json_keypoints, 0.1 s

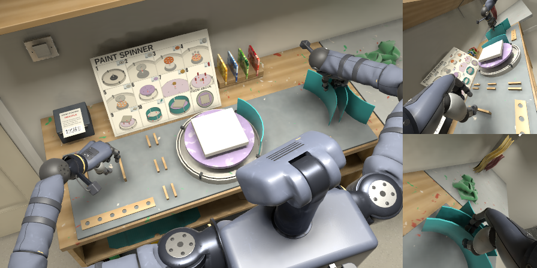R 591 -457 112, 0 0 -100, 18 -98 0, 18, tips 15 30 125, 23 63 125, 6 63 125, -10 40 66, -21 39 60. L 458 346 190, 16 -19 -97, -62 74 -25, 10, tips 15 -30 124, 15 -66 126, 6 -44 74, -10 -40 66, -21 -39 60. Base. Camera -208 246 1199, 56 -15 -82, -30 -95 -3
{"right": {"points": [591.5, -456.3, 231.5, 587.9, -438.0, 111.4, 594.6, -475.4, 111.6], "thumb": [14.9, 30.1, 124.8], "index": [23.4, 62.9, 125.0], "middle": [6.4, 63.2, 125.5], "ring": [-9.7, 40.0, 66.2], "little": [-21.4, 39.2, 59.7]}, "left": {"points": [438.8, 368.8, 306.4, 448.5, 357.6, 186.4, 467.5, 335.0, 193.9], "thumb": [15.1, -29.6, 124.2], "index": [15.3, -66.5, 125.9], "middle": [6.3, -43.7, 74.2], "ring": [-10.2, -40.0, 66.3], "little": [-21.2, -38.9, 59.6]}, "base": [0.0, 0.0, 0.000]}

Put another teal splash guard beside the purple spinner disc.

{"right": {"points": [591.5, -456.5, 231.6, 587.9, -439.0, 111.6, 594.3, -474.9, 111.7], "thumb": [14.8, 33.6, 124.8], "index": [22.5, 61.5, 124.9], "middle": [5.4, 61.3, 125.5], "little": [-21.2, 39.2, 59.8]}, "left": {"points": [438.6, 368.8, 306.4, 448.2, 357.7, 186.3, 467.5, 334.7, 193.9], "thumb": [15.0, -29.7, 124.2], "index": [14.8, -66.3, 125.9], "middle": [6.2, -43.7, 74.1], "ring": [-10.4, -40.2, 65.6], "little": [-20.8, -38.8, 59.7]}}
